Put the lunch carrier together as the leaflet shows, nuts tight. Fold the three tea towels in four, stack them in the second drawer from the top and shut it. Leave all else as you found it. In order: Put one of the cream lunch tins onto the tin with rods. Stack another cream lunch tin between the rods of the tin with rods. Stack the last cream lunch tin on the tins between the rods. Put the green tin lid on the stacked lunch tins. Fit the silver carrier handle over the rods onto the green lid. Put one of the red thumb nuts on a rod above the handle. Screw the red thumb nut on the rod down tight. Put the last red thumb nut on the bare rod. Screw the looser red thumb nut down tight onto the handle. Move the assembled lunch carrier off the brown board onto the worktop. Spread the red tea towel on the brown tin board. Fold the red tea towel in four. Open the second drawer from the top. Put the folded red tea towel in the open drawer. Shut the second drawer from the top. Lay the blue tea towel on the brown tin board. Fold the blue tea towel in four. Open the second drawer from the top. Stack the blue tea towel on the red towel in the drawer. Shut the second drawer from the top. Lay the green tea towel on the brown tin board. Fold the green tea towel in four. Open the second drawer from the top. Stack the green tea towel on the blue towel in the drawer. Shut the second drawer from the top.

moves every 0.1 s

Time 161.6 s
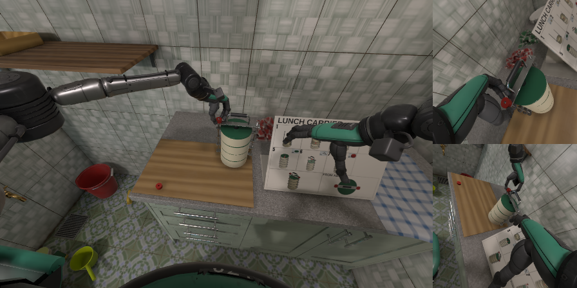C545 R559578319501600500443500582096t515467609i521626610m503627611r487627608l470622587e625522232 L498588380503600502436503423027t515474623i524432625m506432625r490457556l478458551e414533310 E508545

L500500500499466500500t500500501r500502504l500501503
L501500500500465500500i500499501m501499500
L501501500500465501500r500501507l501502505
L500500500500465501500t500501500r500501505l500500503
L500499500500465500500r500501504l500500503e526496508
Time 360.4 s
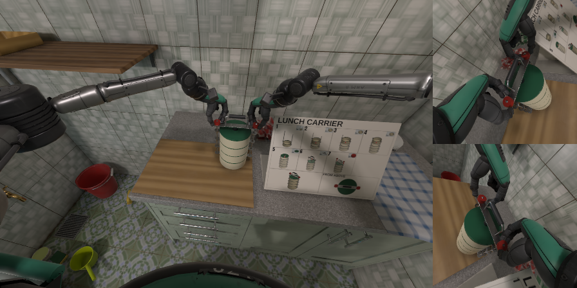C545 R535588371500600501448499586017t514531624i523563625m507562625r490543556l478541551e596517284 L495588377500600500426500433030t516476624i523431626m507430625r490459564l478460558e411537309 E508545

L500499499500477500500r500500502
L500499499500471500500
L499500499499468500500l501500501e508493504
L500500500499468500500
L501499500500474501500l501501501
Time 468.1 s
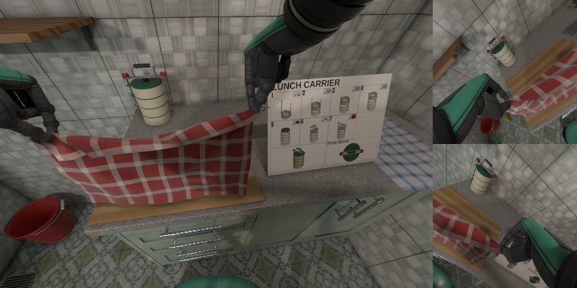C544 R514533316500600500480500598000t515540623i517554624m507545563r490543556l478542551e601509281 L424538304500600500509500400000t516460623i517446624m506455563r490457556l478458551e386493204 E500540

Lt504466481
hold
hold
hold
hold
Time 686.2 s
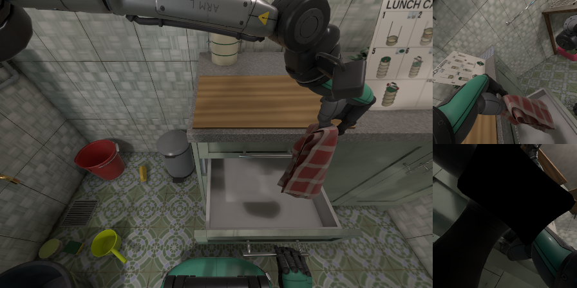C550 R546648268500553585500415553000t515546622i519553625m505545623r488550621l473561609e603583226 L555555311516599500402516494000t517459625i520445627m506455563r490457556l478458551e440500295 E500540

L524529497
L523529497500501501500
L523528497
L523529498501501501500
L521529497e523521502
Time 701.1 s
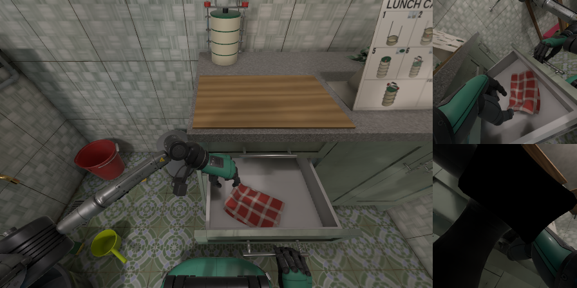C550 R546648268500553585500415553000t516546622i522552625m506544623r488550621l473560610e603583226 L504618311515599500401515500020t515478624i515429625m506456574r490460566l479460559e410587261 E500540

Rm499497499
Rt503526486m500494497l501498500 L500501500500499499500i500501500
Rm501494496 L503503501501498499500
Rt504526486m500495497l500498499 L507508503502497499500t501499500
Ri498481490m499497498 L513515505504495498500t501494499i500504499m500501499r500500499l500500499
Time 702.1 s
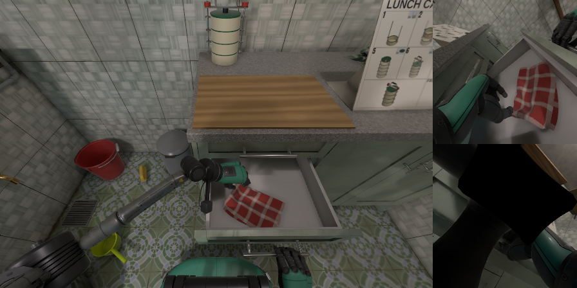C550 R546648268500553585500415553000t516546622i521553625m506544623r488550621l473560610e603583226 L517634317521596516404523485012t515472625i515434625m507457574r490460566l478461560e419594255 E500540

Ri499483492m499496497r500499500l493498500 L516520507506493496500t500495499i500504500
Rm498497498l497498499 L510515505504495497500i500504500
Rm499494496l500497499 L507512503i500502499r500500499
Ri500482492m500495498r500498499l506494499 L506511503t500493498i501506498m500499498r500500498l501499499
Rm501496498l505496499 L505511504t500501500i500500501m500499500r500500499l501500500
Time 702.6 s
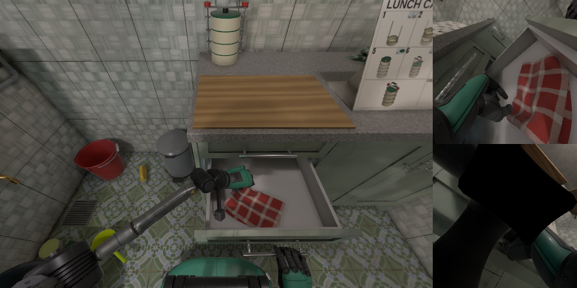C550 R546648268500553585500415553000t515546622i519553625m504544622r488550621l471560610e603583226 L523643320523594524406528480003t515466624i516439624m507457574r490460566l479461559e425597252 E500540

L504511504t500497499i500504499
Rl502497499 L503511504t500494498i501508497m500500498r500500497l500500498
Rm500495497l500498499 L504510503t500503501i500501500m500500501r500500501l500500501
Rm500494496 L503509502t500499500i500502500m500501500r499500500l500499500
Rm499496498l498498499 L502508502t501495499i501505499m500500498r500499498l500499498
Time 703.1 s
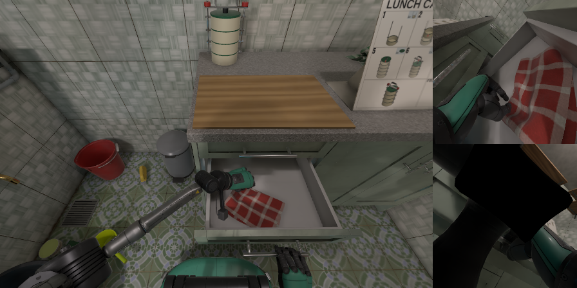C550 R546648268499553585500415553000t515546622i518554625m505544623r488549621l472560609e603583226 L525649322523594524406528480000t515465623i516443624m507456574r490460565l479461559e429597254 E500540

Rm500495497l501498499 L501505501t500502501i500497501m500500501r500500501l500500501
Rm501497498l503497499 L501502501i499494502
Rm501496498l504497499 L500500501r500500502l500500502
Rl499498500 L498500501r500500501
Rm500495497l501499500 L497500502
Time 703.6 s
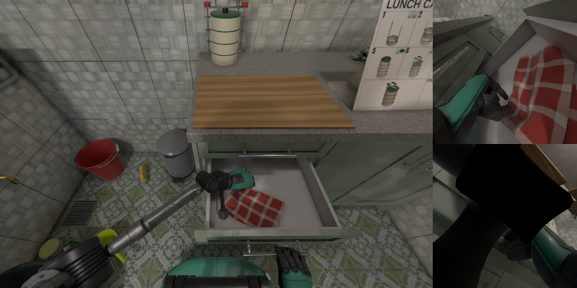C550 R546648268499553585500415553000t515546622i517554625m505544622r488549621l473560609e603583226 L525650323523594524406528480003t515466624i516440626m507456574r490460566l479461560e429597254 E500540

Rl501498500 L496499504
Rl502497499 L495499505
L495499506
L495499506
L495500505
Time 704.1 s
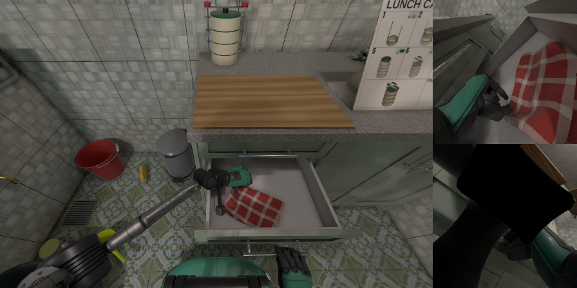C550 R546648268499553585500415553000t515546622i517554625m505544622r488549621l473560609e603583226 L523650326523594524406528480004t515467624i516440626m507456574r490460566l478460560e428596256 E500540

Rl501498499 L495500505
L495499505e496497505
L495500504
Rl501498500 L496500503
Rl501499500 L498499502
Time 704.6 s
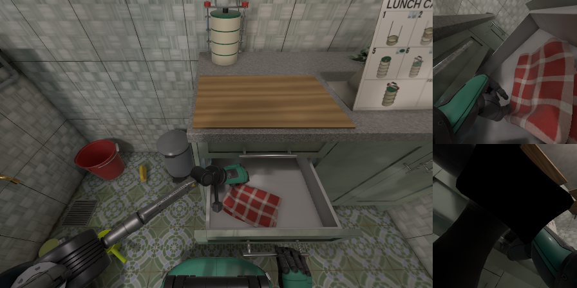C550 R546648268499553585500415553000t515546622i517554625m505544622r488549621l472560609e603583226 L520651328523594524406528480004t515467624i516440626m507456574r490460566l478460560e427595258 E500540

L499499501
Rl501498499
hold
hold
L499498499
Rm500494496l501499500 L499496498
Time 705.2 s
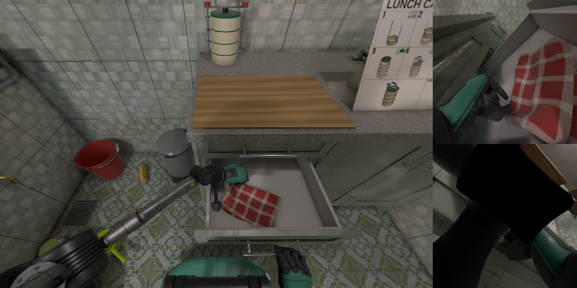C550 R546648268499553585500415553000t515546622i517554625m505544622r488549621l473560609e603583226 L520650329523594524406528480004t515467624i516440626m507456574r490460566l478460560e427595258 E500540

L498493497
L498490496
Rl501498499 L497487495
L495485492
L490482487499498500500
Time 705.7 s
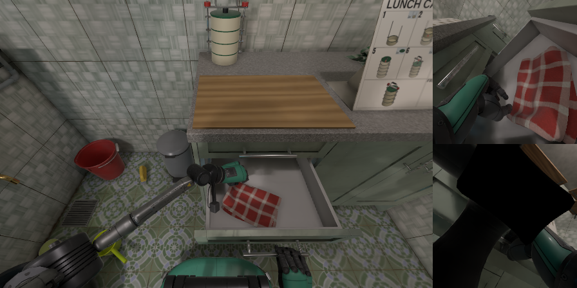C550 R546648268499553585500415553000t515546622i517554625m505544622r488549621l473560609e603583226 L519645326523594524406528480004t515467624i516440626m507456574r490460566l478460560e424595256 E500540

Rl501499500 L486479481497497499500
L484476478495496499500
L483474476495496499500e478497484
L482474477496496499500
L481474478496496499500t500501500i500499500
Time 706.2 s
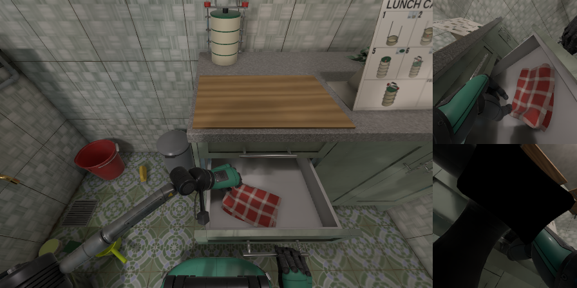C550 R546648268499553585500415553000t515546622i517554625m505544622r488549621l473561609e603583226 L510632315523595519408528471004t515467624i516440626m507456574r490460566l478460560e413595246 E500540

L479472482496496497500
L477471486498495496500t500503500i500497500e481495479
Rl500498500 L476470491499494494500e488498471
L475470495501493493500e490498469
L473470497502493493500t500503500i500497500e492497469
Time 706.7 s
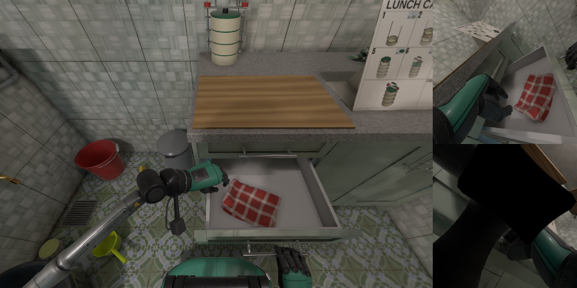C550 R546648268499553585500415553000t515546622i517554625m505544622r488549621l472560610e603583226 L497615308531593521416536460008t515470624i516437626m507456574r490460566l478460560e404593233 E500540

Rl501497499 L473471498501493493500e490495473
Rr501499500 L474471498501493493500t500504500i499496500
L475472498502493493500t500502500i499498500
L477474499502494494500t500503500i500497500e491492480
L481478499501495495500i500498500e500497481
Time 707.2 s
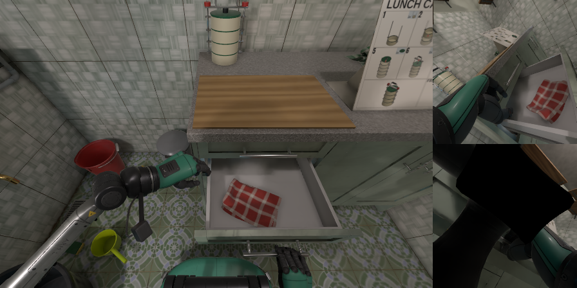C550 R546648268500553585500415553000t515546622i517554625m505544622r488550621l472560609e603583226 L484599308539588527426548452014t515474624i515433626m507456574r490460566l478460560e398588220 E500540

L487485499500497497500t500502500i500497500e502499486
L492491499500498498500e500498492
L496496499t500501500e499499496
L498499500
hold
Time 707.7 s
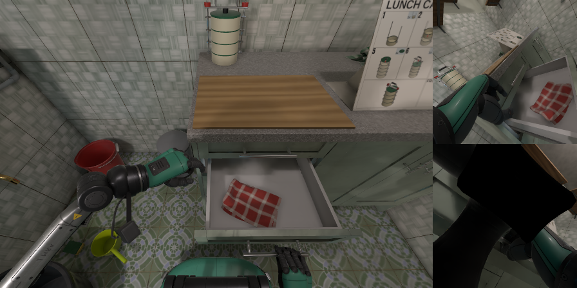C550 R546648268499553585500415553000t515546622i517554625m505544622r489550621l473560609e603583226 L481596307541587528429550450017t515475624i515430626m507456574r490460566l478460560e398587216 E500540

hold
R500498501
R500498506
R500498515
R500498524m500497499r500498499l500499500
R500498532
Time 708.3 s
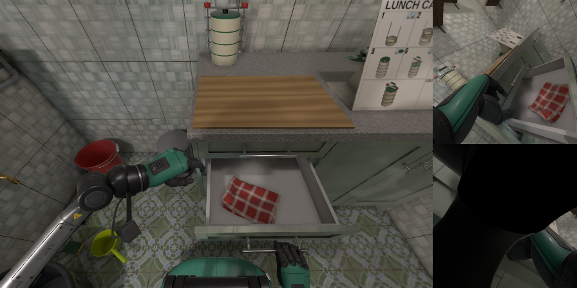C550 R546648273500553585500415553000t515546622i517554625m505543622r489548621l473558609e603583228 L481596308541587528429550450017t515475624i515430626m507456574r490460566l478460560e398588217 E500540

R500498535
R500497536m500497498l500499500
R500497536
R500498536
R500498537l500499500
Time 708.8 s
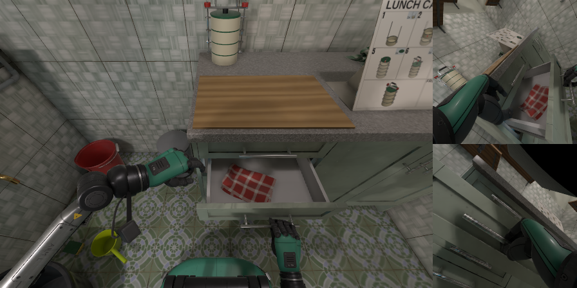C550 R546648291500553585500415553000t515546622i517554625m504543622r489547620l473558609e603582234 L481596308541587528429550450017t515475624i515430626m507456574r490460566l478460560e398588216 E500540

R500497537
R500497537l500498500
R500498536e498499516
R500497536
R500497536500500500500l500498499
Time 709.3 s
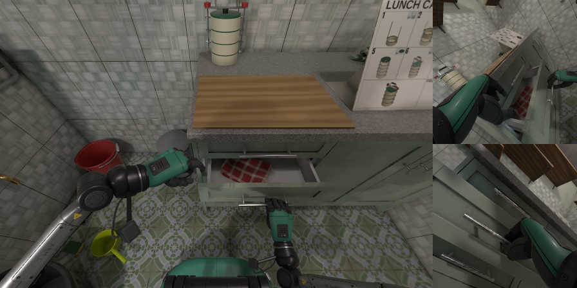C550 R546648309500553585500415553000t515546622i517554625m504543622r489547620l472558609e602582240 L481596308541587528429550450017t515475624i515430626m507456574r490460566l478460560e398588216 E500540

R500498536
R500497536l500498499
R501497535
R501497533
R500497529
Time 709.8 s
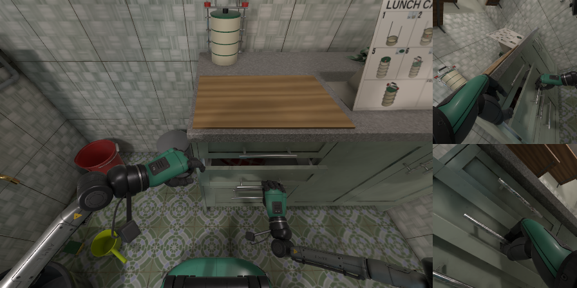C550 R546648325499553585500415553000t515546622i517554625m504543622r489547620l472557609e599583246 L481596307541587528429550450017t515475624i515430626m507456574r490460566l478460560e398588216 E500540

R500497522
R501498515
R501497511
R500497509
R500498507
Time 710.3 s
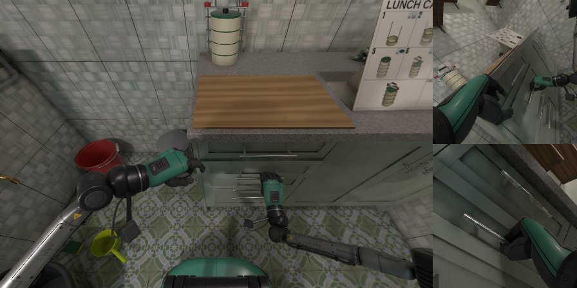C550 R546648335500553585500415553000t515546622i517554625m504543622r489547620l472557609e597584249 L481596307541587528429550450017t515475624i515430626m507456574r490460566l478460560e398588216 E500540

R500498503
hold
hold
hold
Rt503518491i502486494m500502500r499503500l500499500
Rt501501499i503497498m500508501r500504500l499502500
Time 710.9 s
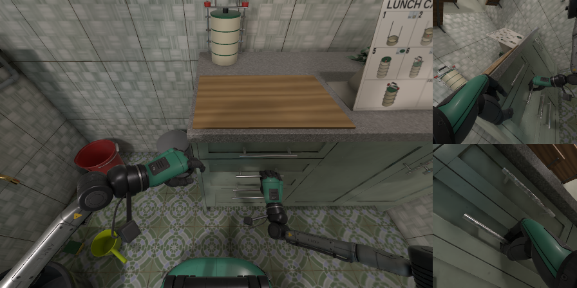C550 R546648336499553585500415553000t515546622i518554626m504544622r488548620l472558609e596584250 L481596307541587528429550450017t515475624i515430626m507456574r490460566l478460560e398587216 E500540

Rt500489502i503506500m499515503r499512501l500503500
Rt500486502i502506500m500512502r500510501l500503500
Rt499486502m500510502r499509501l501504500
Rt500493501m500505501l500502500
Rt500499500m500504501
